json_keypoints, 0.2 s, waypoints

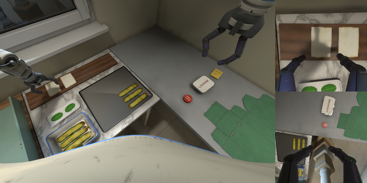R 380 -269 390, 0 0 -100, -69 -73 0, 41, tips 0 -29 146, 0 28 147. L 447 567 77, 17 13 -98, 65 -76 1, 87, tips 0 52 146, 0 -51 147. Base. Head 0 60. Camera 84 1 663, 49 0 -87, 0 -100 0
{"right": {"points": [380.3, -269.3, 509.8, 400.8, -247.2, 389.8, 359.2, -291.2, 389.8], "thumb": [0.0, -28.9, 145.8], "index": [0.0, 28.3, 146.7]}, "left": {"points": [427.0, 552.0, 194.6, 482.0, 526.7, 78.0, 412.2, 607.9, 76.6], "thumb": [0.0, 52.3, 146.3], "index": [0.0, -51.4, 146.7]}, "base": [0.0, 0.0, 0.000], "head": [-0.001, 1.049]}

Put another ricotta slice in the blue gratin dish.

{"right": {"points": [380.6, -269.4, 509.6, 401.2, -247.3, 389.6, 359.3, -291.5, 389.7], "thumb": [0.0, -29.0, 145.8], "index": [0.0, 28.7, 146.6]}, "left": {"points": [434.1, 557.7, 175.9, 488.2, 530.4, 59.3, 424.1, 616.5, 58.8], "thumb": [0.0, 52.4, 146.3], "index": [0.0, -51.8, 146.6]}, "head": [-0.001, 1.047]}
